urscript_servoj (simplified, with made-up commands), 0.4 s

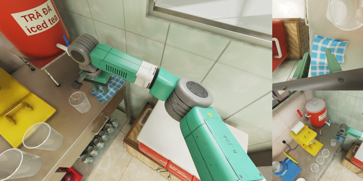R joints 60 76 -73 76 72 -103 88, 541 -254 860, 0 0 -100, 97 22 0, 36. Torso joints 22. Base. Camera 237 -61 1325, 29 -48 -83, -85 -52 0
servoj([1.0550, 1.3266, -1.2744, 1.3248, 1.2526, -1.7924, 1.5440])
rq_move(170)
set_torso([0.022])
set_base([0.000, 0.000, 0.0000])

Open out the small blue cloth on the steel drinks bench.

servoj([1.0539, 1.2837, -1.2575, 1.3540, 1.2148, -1.8006, 2.0875])
rq_move(177)
